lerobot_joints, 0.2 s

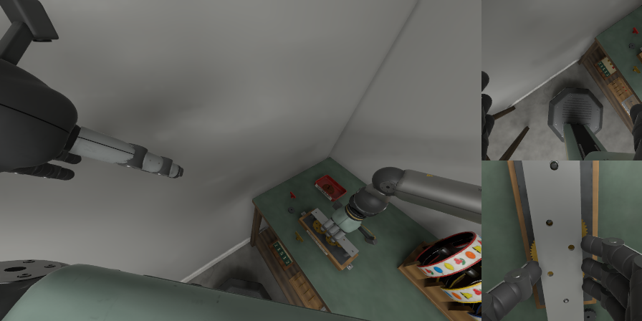R joints 87 62 -113 115 -67 -9 12, 410 -317 97, -3 3 -100, -63 78 4, 36, tips 0 -28 145, 23 26 147, 0 26 147, -23 26 147. L joints 23 132 65 144 -66 67 -82, 244 194 594, 42 0 -91, 0 -100 0, 126, tips 0 76 145, 23 -74 147, 0 -74 147, -23 -74 147. Torso joints 846. Base. Camera 131 11 752, 66 10 -74, 15 -99 0
{"right_j1.pos": 87.0, "right_j2.pos": 62.3, "right_j3.pos": -112.8, "right_j4.pos": 115.2, "right_j5.pos": -66.8, "right_j6.pos": -9.4, "right_j7.pos": 11.6, "right_grip.pos": 28, "right_thumb_x.pos": 0.0, "right_thumb_y.pos": -27.8, "right_thumb_z.pos": 145.2, "right_index_x.pos": 23.0, "right_index_y.pos": 25.9, "right_index_z.pos": 146.7, "right_middle_x.pos": 0.0, "right_middle_y.pos": 25.8, "right_middle_z.pos": 146.7, "right_ring_x.pos": -23.0, "right_ring_y.pos": 25.9, "right_ring_z.pos": 146.5, "left_j1.pos": 22.7, "left_j2.pos": 132.4, "left_j3.pos": 64.5, "left_j4.pos": 143.8, "left_j5.pos": -66.1, "left_j6.pos": 67.2, "left_j7.pos": -82.1, "left_grip.pos": 100, "left_thumb_x.pos": 0.0, "left_thumb_y.pos": 75.7, "left_thumb_z.pos": 144.9, "left_index_x.pos": 23.0, "left_index_y.pos": -74.1, "left_index_z.pos": 146.5, "left_middle_x.pos": 0.0, "left_middle_y.pos": -74.1, "left_middle_z.pos": 146.5, "left_ring_x.pos": -23.0, "left_ring_y.pos": -74.1, "left_ring_z.pos": 146.5, "t1.pos": 846.4, "forward.pos": 0.0, "left.pos": 0.0, "turn_left.pos": 0.0}

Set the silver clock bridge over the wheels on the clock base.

{"right_j1.pos": 86.7, "right_j2.pos": 62.2, "right_j3.pos": -112.8, "right_j4.pos": 115.0, "right_j5.pos": -66.6, "right_j6.pos": -9.6, "right_j7.pos": 11.7, "right_grip.pos": 17, "right_thumb_x.pos": 0.0, "right_thumb_y.pos": -19.2, "right_thumb_z.pos": 143.3, "right_index_x.pos": 23.0, "right_index_y.pos": 21.7, "right_index_z.pos": 145.9, "right_middle_x.pos": 0.0, "right_middle_y.pos": 20.8, "right_middle_z.pos": 145.8, "right_ring_x.pos": -23.0, "right_ring_y.pos": 21.4, "right_ring_z.pos": 145.8, "left_j1.pos": 22.7, "left_j2.pos": 132.4, "left_j3.pos": 64.5, "left_j4.pos": 143.8, "left_j5.pos": -66.1, "left_j6.pos": 67.2, "left_j7.pos": -82.1, "left_grip.pos": 100, "left_thumb_x.pos": 0.0, "left_thumb_y.pos": 75.7, "left_thumb_z.pos": 144.9, "left_index_x.pos": 23.0, "left_index_y.pos": -74.1, "left_index_z.pos": 146.5, "left_middle_x.pos": 0.0, "left_middle_y.pos": -74.1, "left_middle_z.pos": 146.5, "left_ring_x.pos": -23.0, "left_ring_y.pos": -74.1, "left_ring_z.pos": 146.5, "t1.pos": 846.4, "forward.pos": 0.0, "left.pos": -0.2, "turn_left.pos": 0.0}
